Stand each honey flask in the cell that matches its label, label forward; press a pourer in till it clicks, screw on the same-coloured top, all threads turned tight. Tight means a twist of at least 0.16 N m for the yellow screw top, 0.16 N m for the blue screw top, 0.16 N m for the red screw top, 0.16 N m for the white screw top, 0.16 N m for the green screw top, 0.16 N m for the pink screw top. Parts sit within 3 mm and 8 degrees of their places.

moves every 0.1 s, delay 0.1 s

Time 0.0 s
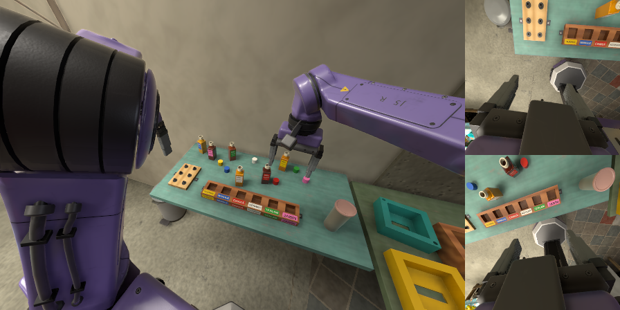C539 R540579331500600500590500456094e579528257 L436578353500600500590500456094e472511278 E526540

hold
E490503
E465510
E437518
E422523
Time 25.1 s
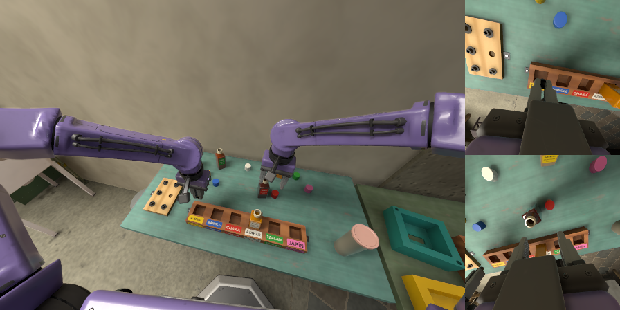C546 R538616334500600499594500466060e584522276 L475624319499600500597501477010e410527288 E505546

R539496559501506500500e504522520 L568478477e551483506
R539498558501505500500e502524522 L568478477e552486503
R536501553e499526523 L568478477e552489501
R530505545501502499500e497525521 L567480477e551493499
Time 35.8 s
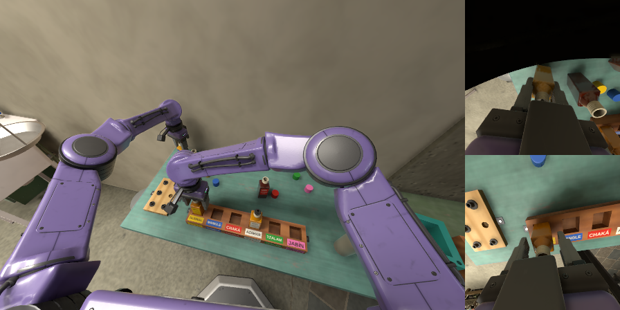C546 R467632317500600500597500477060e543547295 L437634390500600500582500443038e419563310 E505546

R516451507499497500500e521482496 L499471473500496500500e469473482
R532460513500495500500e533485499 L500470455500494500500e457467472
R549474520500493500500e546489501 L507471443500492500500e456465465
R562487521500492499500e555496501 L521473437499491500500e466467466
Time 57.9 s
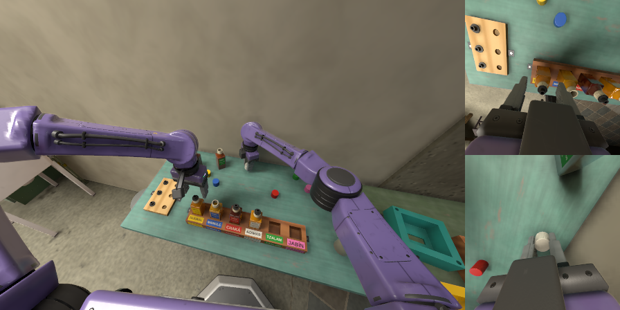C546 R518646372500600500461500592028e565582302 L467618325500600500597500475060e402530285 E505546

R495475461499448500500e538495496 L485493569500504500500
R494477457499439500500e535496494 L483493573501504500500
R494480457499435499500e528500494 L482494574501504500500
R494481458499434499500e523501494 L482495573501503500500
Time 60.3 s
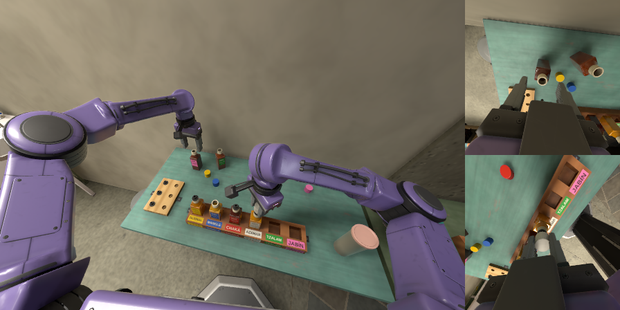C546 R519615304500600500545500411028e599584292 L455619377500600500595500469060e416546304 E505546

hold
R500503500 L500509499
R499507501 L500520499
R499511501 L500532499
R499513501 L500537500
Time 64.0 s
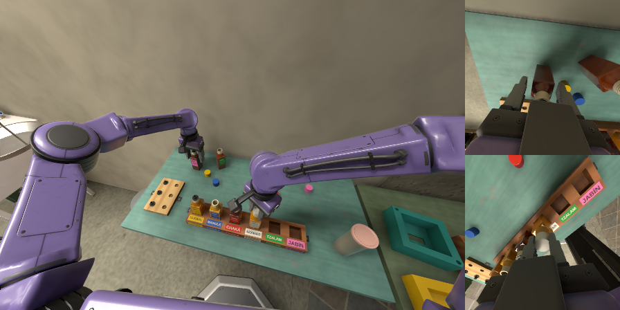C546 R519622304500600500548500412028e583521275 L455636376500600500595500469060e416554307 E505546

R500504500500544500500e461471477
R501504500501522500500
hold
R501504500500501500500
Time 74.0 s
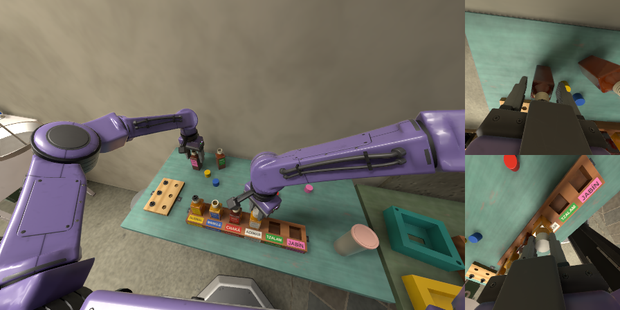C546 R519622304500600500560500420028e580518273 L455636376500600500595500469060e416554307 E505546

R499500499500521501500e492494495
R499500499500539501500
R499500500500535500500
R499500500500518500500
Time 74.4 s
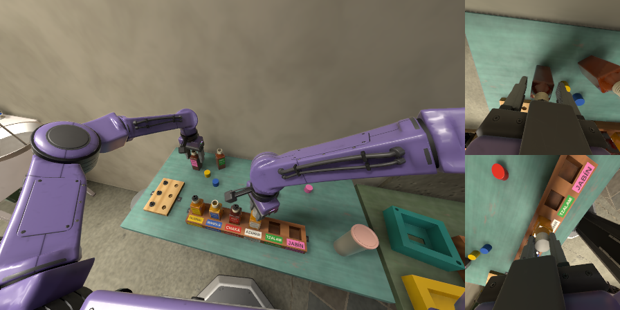C546 R519623304500600500530500405029e575515270 L455636376500600500595500469060e416554307 E505546

R500499500500506500500
hold
hold
hold
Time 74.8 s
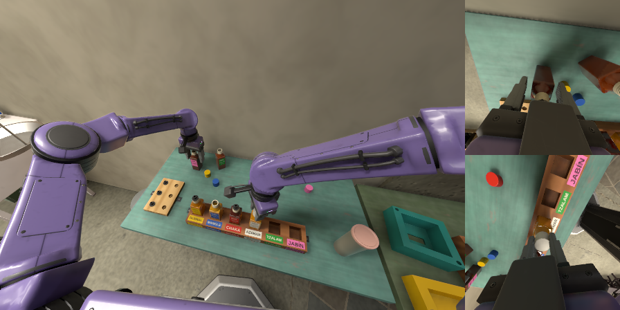C546 R519623304500600500526500403028e575515269 L455636376500600500595500469060e416554307 E505546

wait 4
R500498499500501500522 L500500500500500500472
hold
hold
hold
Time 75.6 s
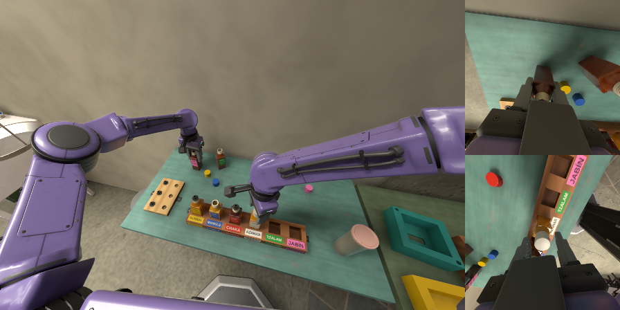C546 R519622304500600500525500403050e575515269 L455637376500600500595500469038e417554307 E505546

Le497504500
L500500499500500500492e493509500
Le489514500
R500500500 Le489516500
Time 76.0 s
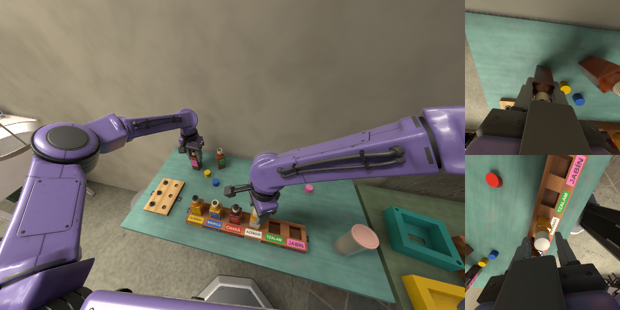C546 R519622304500600500525500403050e575514269 L455636376500600500595500469038e414556307 E505546

R500497500 L500496500e490515500
R500487500e507499495 L500486500e493505499
R501477501500499500500e511497490 L503475499
R504476503500497500500e513498491 L511466493
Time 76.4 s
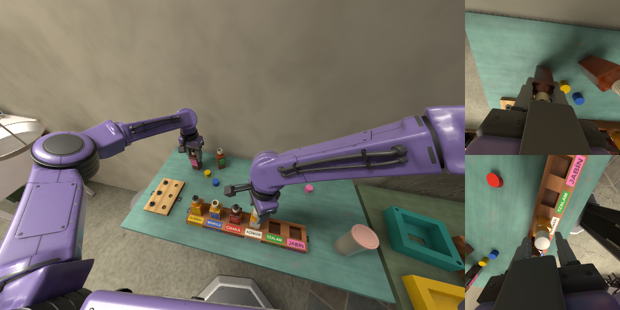C546 R519619304500600500525500403050e577514267 L455634376500600500595500469038e412559306 E505546

R510483508500492500500e516503497 L522463484500499500500
R522495520500481500500e525513507 L538465474
R534506533500469500500e535525516 L550471466500499500500
R545514544500455500500e543537522 L559479460500499500500
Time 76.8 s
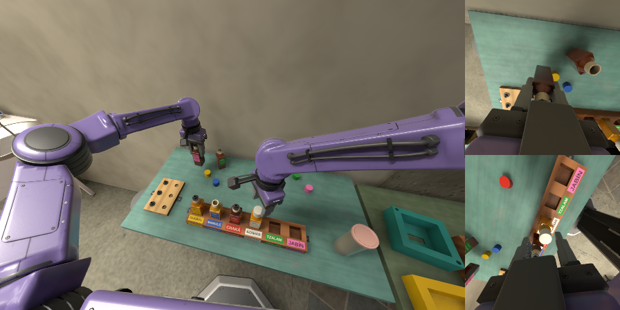C546 R525614309500600500541500409050e586518269 L465621370500600500595500470038e414551305 E505546

R550518549500445500500e545544522 L562485457499498500500
R551520549500439500500e541548519 L563490455499498500500
R549520547501438499500e534547515 L562493454
R548521547501439499500e527546513 L560496453500498500500
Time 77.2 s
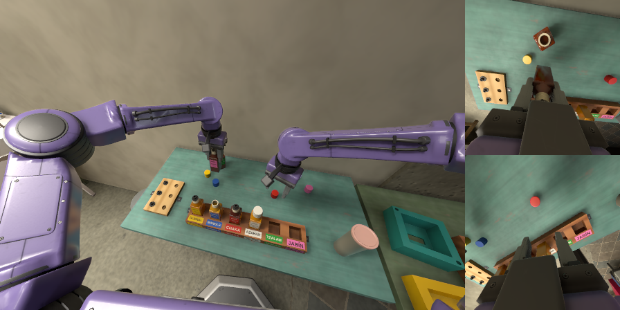C546 R540620325499600499586500448050e598531275 L484616356500600500596500472038e420545305 E505546

R549522549501440500500e521544512 L559497452
R550524551501444500500e514542513 L558498451500498499500
R550525550501453500500e507539514 L558499450
R547527547501471499500e500533514 L557500450499498500500
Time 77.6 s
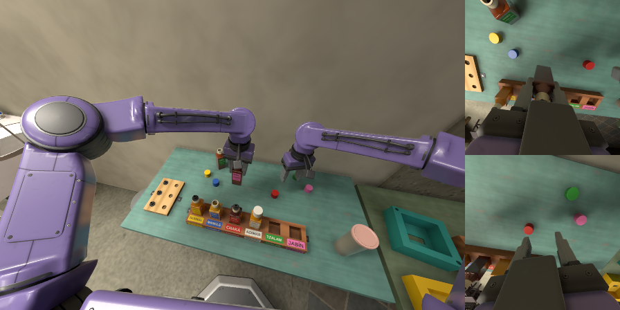C546 R561629345499600499595501531050e608551281 L510615336500600501597500474038e436538304 E505546

R540527541501487499500 L557500449
R526526528 L556501449500499500500
R514521515 L556501449500499499500e548497487
R504512506 L556503449e549502486
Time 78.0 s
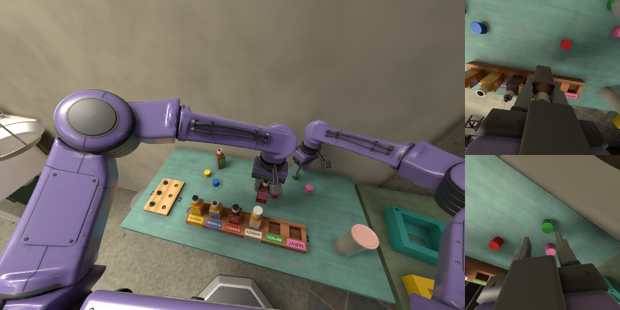C546 R574638358500600499588501548050e606559285 L529615319499600500597501476038e451536301 E505546

L554504451e548507486
L547507457e542512488
L537510466e532518494
L522514480e519520501
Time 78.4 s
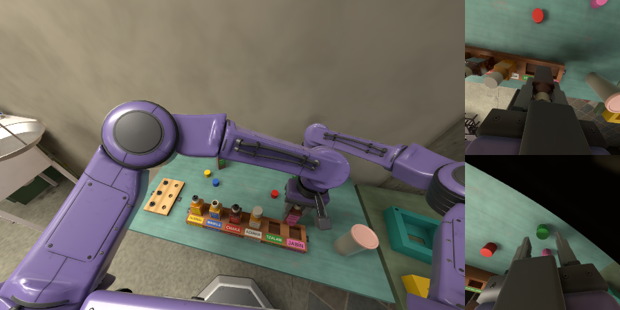C546 R575641360500600500588500548050e605560286 L549617301499600500597501477038e469538296 E505546

L509514493e509514503
L502509499e502508503
hold
hold
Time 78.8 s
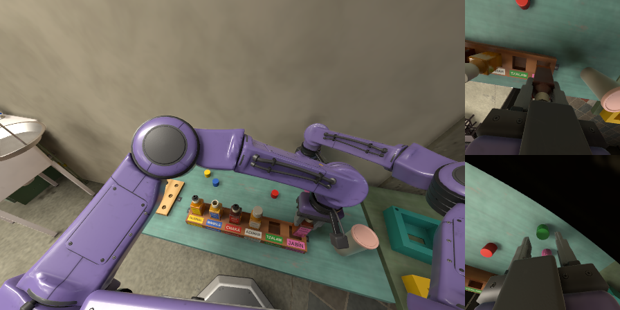C546 R575641360500600500588500548050e605560286 L555622295500600500597500477038e474543296 E505546

hold
hold
R500500500
hold
R500500500
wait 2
R500511501 L500507501
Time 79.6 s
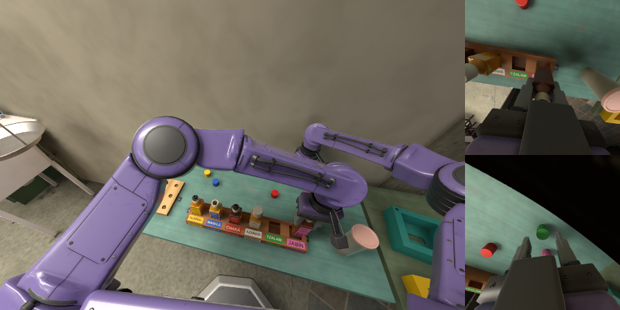C546 R575641360500600500588500548050e605560286 L555622296500600500597500477038e474543296 E505546

R501521501 L500513502
R501527500 L500515501
R501523500 L500512501
R500515500 L500509500
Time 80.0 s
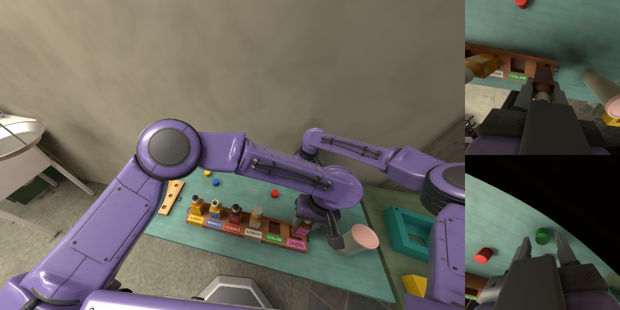C546 R575648360500600500588500548050e604564288 L555626296500600500597500477038e475545297 E505546

L500508499
L500511499e500511505
L500514500e499518509
L500515500e499517508
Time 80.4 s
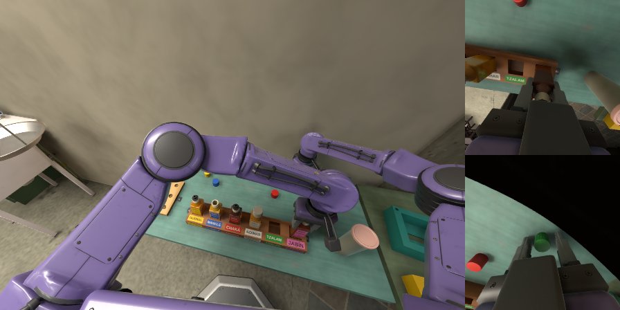C546 R575651360500600500588500548050e604564288 L555630296500600500597500477038e475547297 E505546

L500512500
L499507500
hold
hold
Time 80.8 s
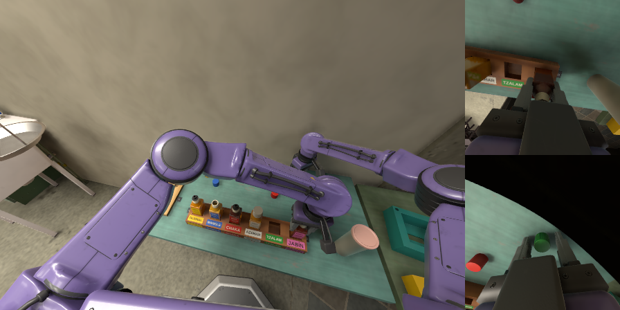C546 R575651360500600500588500548050e604565288 L555635296500600500597500477038e475552299 E505546

hold
L500501500500499500522
hold
hold
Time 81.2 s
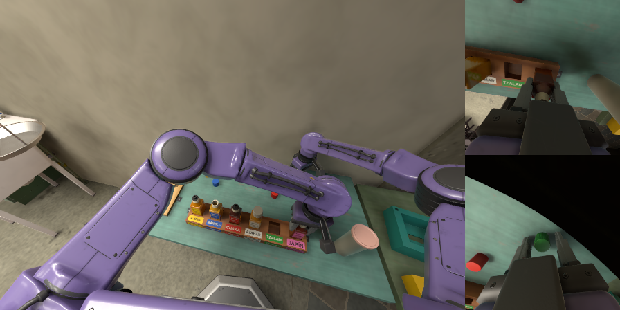C546 R575651360500600500588500548050e604565288 L555635296500600500597500477060e475552299 E505546

hold
L500498500
L500488500
L499474500
L497459502500499500500e491481497
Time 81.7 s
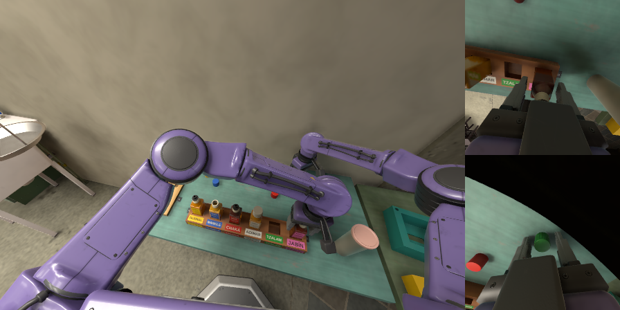C546 R575651360500600500588500548050e604564288 L555634296500600500597500477060e475551299 E505546

L493452507500497500500e486478498
L482456521500493500500e477480503
L469467536500490500500e467483508
R499500500 L458481548500487501500e460489512
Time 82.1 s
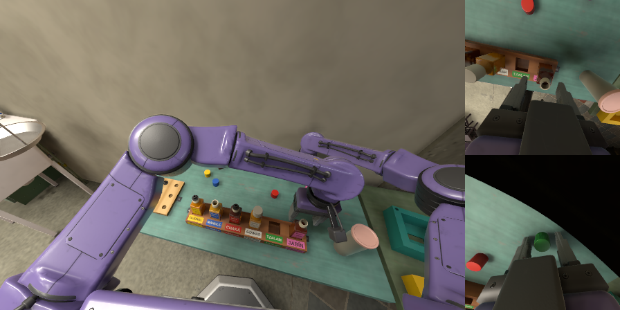C546 R575651360500600500588500548050e604564288 L552618299500600500598500481060e470543299 E505546

Re502503499 L454490554500485501500e459494512
L455496553500485501500e462497510
L457498550500485500500e465499508
L457500550500484500500e467501507
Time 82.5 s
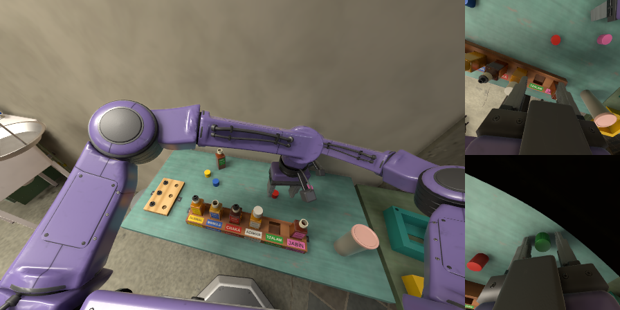C546 R575651360500600500588500548050e604565288 L536612318500600500600500500060e455540303 E505546

L454501553500483500500e469504507
L452502556500483501500e472506506
L451502557500484501500e475508505
L452502556500485501500e478509504
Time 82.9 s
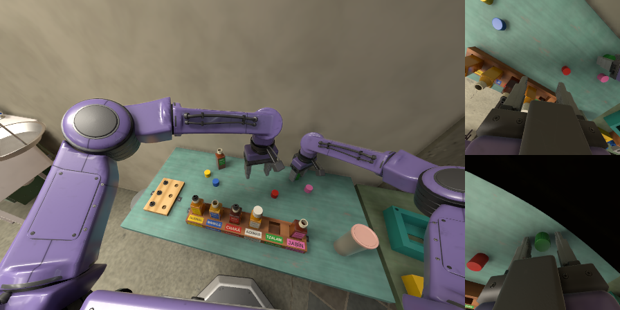C546 R575651360500600500588500548050e604565288 L517613341500600500597500524060e441543306 E505546

L452502556501486500500e482511505
L452503557501489500500e486514506
L452505556501493500500e491518508
L455507552500496500500e496520508
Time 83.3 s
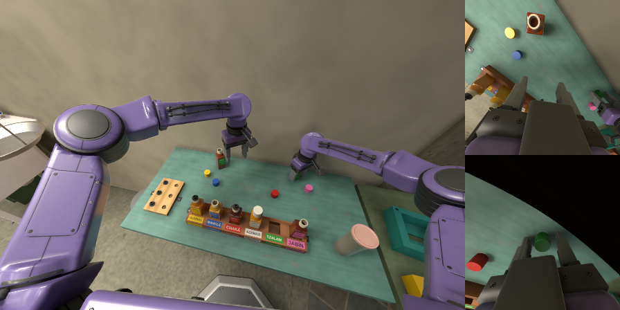C546 R575651360500600500588500548050e604565288 L501613360500600500592500538060e435546308 E505546

L462509544e500520507
L475512530
L487513517
L496510506
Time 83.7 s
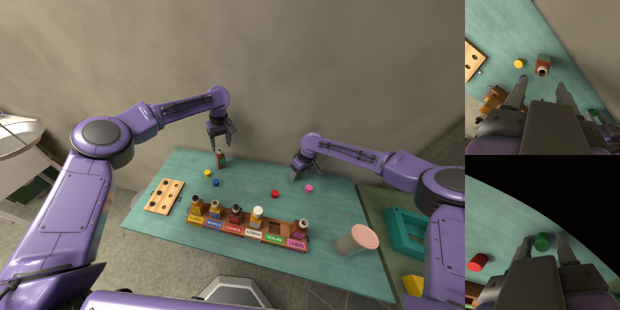C546 R575651360500600500588500548050e604565288 L486617376501600499591500542060e435553310 E505546

hold
hold
hold
hold
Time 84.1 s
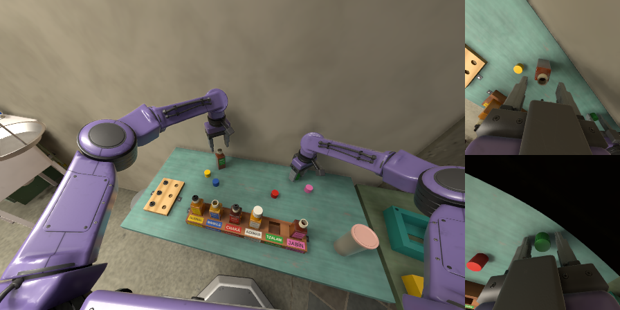C546 R575651360500600500588500548050e604565288 L484619378500600500591500542060e435555311 E505546

L500509500
L500520500
L500532500
L501537500
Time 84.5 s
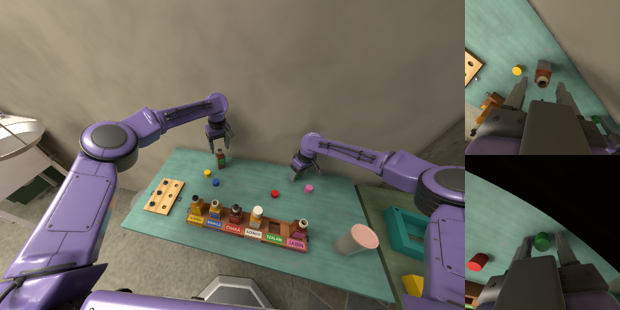C546 R575651360500600500588500548050e604565288 L484624378500600500591500542060e435556311 E505546

L501534499e500516503
L500526499e499514503
L500514500
L500506500
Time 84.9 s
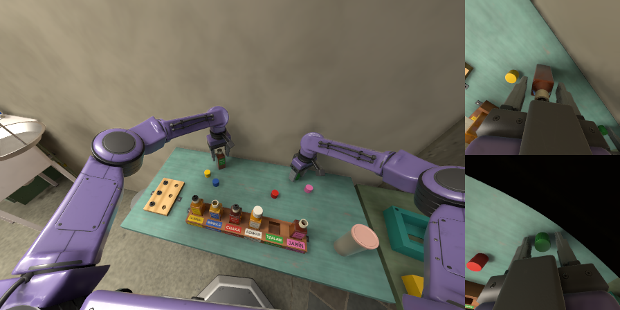C546 R575651360500600500588500548050e604565288 L485636378500600500591500542060e435563313 E505546

hold
hold
hold
L499499500500500500473
hold
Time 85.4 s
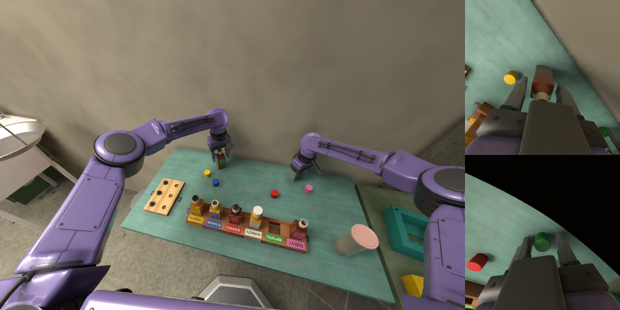C546 R575651360500600500588500548050e604565288 L485637378500600500591500542060e435563313 E505546

L500500500
L500500500500500500492
L500498500
L500490500
L501480499
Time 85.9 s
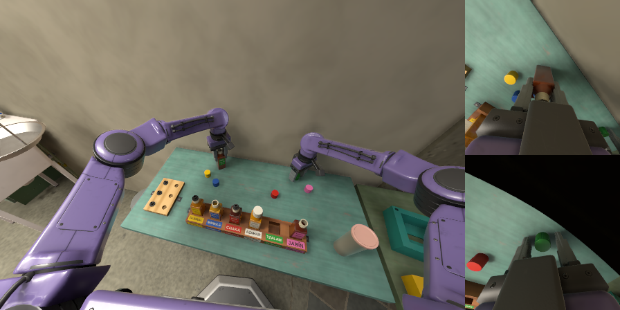C546 R575651360500600500588500548050e604565288 L485636378500600500591500542038e435562313 E505546

L504477494501501500500
L510479486500503500500
L521482473500506501500
L531482461500510501500e497482495
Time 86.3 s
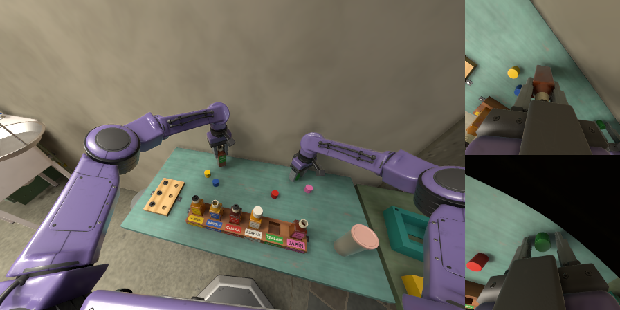C546 R575651360500600500588500548050e604565288 L487629375500600500592500539038e434556311 E505546

L540483450500514500500
L543482445500517499500
L545483443499519500500e509482494
L546484442499520500500e514485495
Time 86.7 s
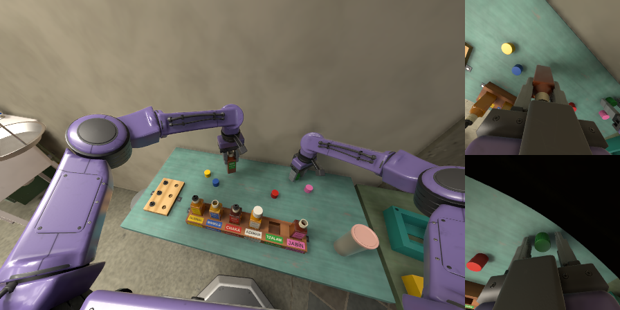C546 R575651360500600500588500548050e604565288 L500623359500600501597500525038e434550309 E505546

L546485442499520500500e518487495
L546484442500520500500e522487494
L546484441500519500500e526488493
L545485441499518500500e529489492
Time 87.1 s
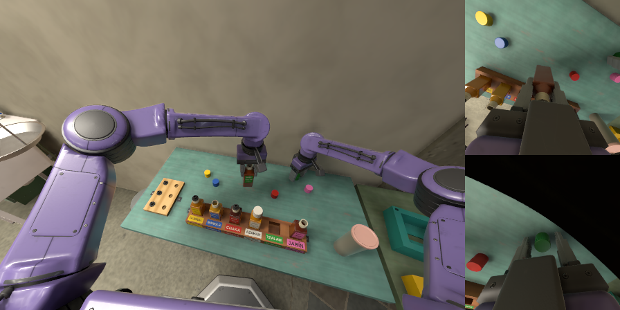C546 R575651360500600500588500548050e604565288 L517617338500600501600500499038e440545307 E505546

L541490439499514500500e529490491
L536496438499510499500e527490490
L526506440500506499500e523493491
L517515447e518496494
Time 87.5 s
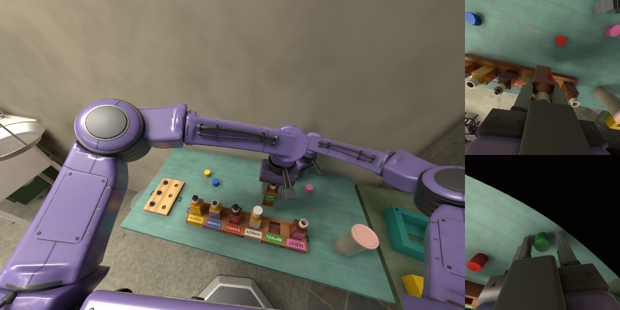C546 R575651360500600500588500548050e604565288 L534613312500600500598500479038e453540303 E505546

L508522465e513502498
L503523483e508506501
L500516495
hold
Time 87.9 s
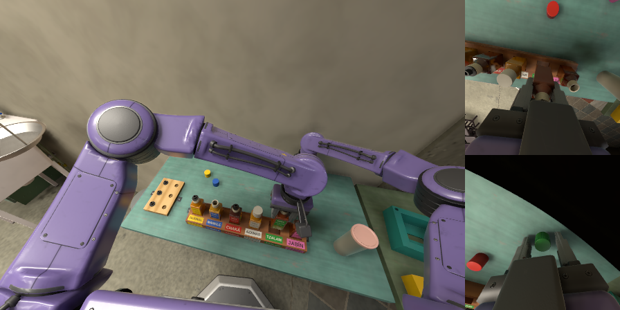C546 R575651360500600500588500548050e604565288 L537621300500600500597500477038e457541303 E505546

hold
hold
hold
L500507501
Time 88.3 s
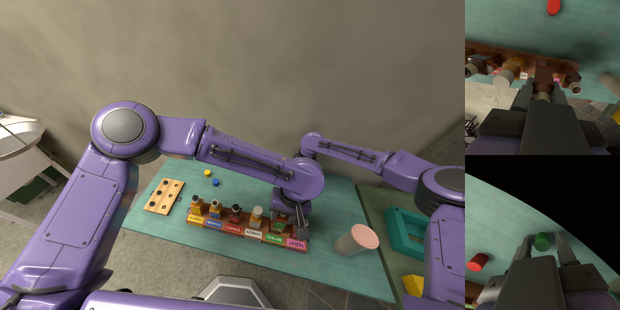C546 R575651360500600500588500548050e604565288 L537622300500600500597500477038e457541303 E505546

L500514501
L500515501
L500511500
L499508500
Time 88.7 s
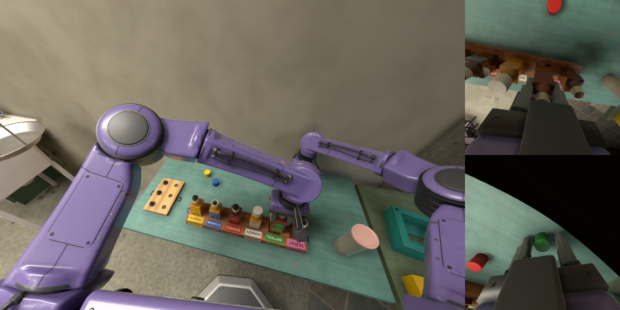C546 R575651360500600500588500548050e604565288 L537626300500600500597500477038e458543303 E505546

L499508500
L500511500e502507503
L500514500e503510504
L500514500
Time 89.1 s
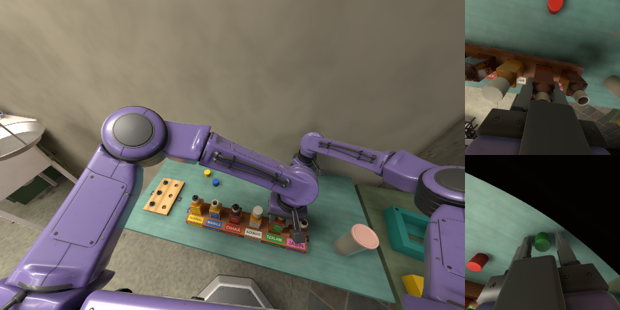C546 R575651360500600500588500548050e604565288 L537630300500600500597500477038e459544304 E505546

L500512500
L500507499
hold
hold
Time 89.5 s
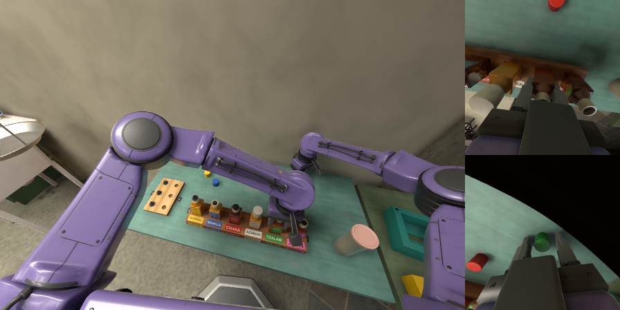C546 R575651360500600500588500548050e604565288 L537635300500600500597500477038e460547305 E505546

hold
L500500500500500500511
hold
hold
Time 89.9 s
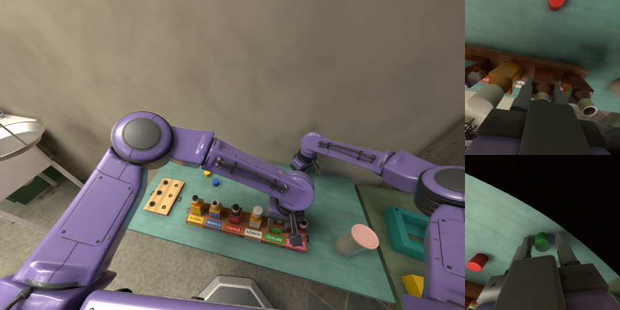C546 R575651360500600500588500548050e604565288 L537635300500600500597500477049e460547305 E505546

hold
L499498500
L499488500
L500476500
L500462500e493484495
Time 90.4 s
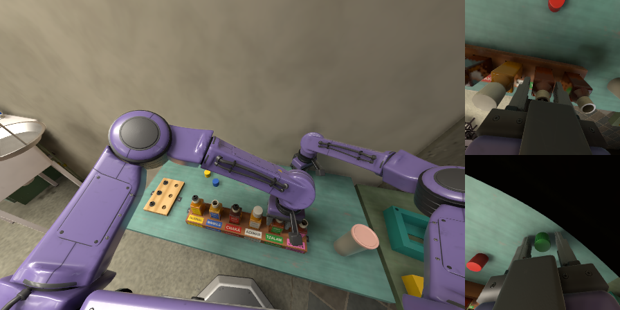C546 R575651360500600500588500548050e604565288 L537631300500600500597500477049e459545304 E505546

L499455501e490482494
L491456505e483482495
R500500500 L480462511e475484497
L462472520e460488501
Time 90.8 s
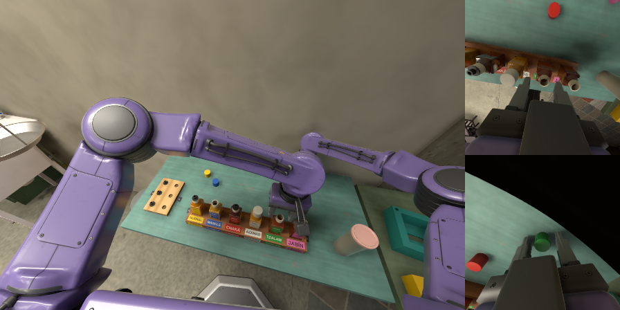C546 R575651360500600500588500548050e604565288 L535616301500600501597500477049e455539303 E505546

L447482527e448494503
L437496531e440502503
L434507531e439509502
L434515530e440513499
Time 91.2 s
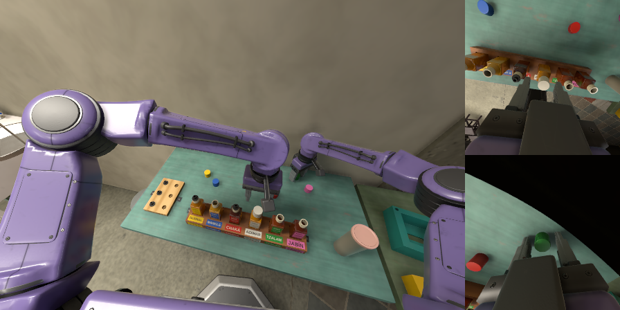C546 R575651360500600500588500548050e604565288 L513611313501600501597499477049e431537303 E505546

L434517528e442516495
L433519528e444519491
L433519528e446521487
L433519528e449522484
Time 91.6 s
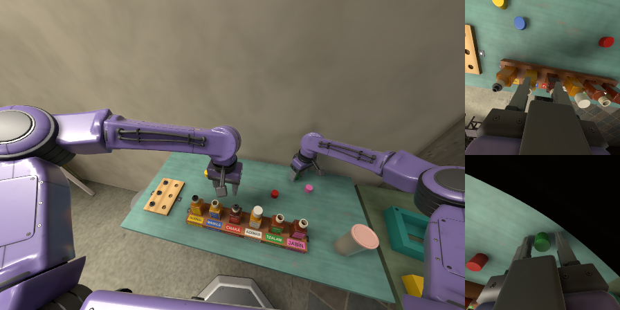C546 R575651360500600500588500548050e604565288 L488617323501600500597499477049e409544300 E505546

L433519528e452523481
L433520527e456524479
L433521527e461524478
L433521527e466523477
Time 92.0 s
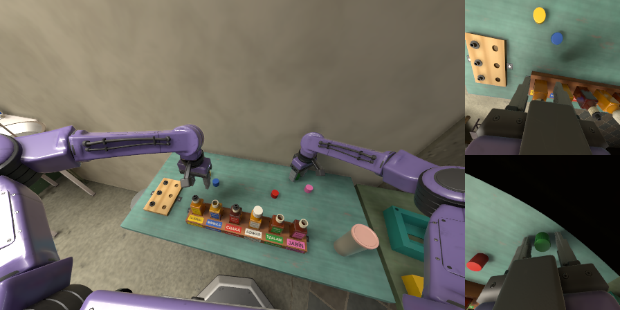C546 R575651360500600500588500548050e604565288 L463624334501600500597499477049e391553292 E505546

L433521528e471522478
L433522528e476522480
L434523527e480521482
L440523524
